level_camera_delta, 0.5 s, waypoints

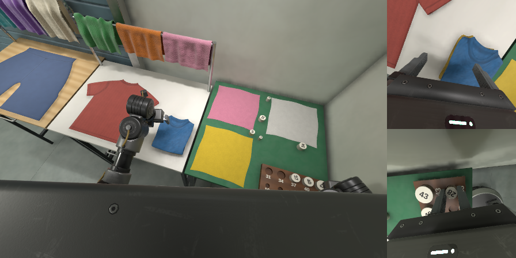R 525 723 58, 23 97 -4, -18 0 -98, 27. L -179 660 397, 1 96 29, 100 0 -4, 110. Base. Camera 1563, 0 88 48, 100 0 0

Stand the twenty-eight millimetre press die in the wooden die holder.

R500502500500500500511 B500500500
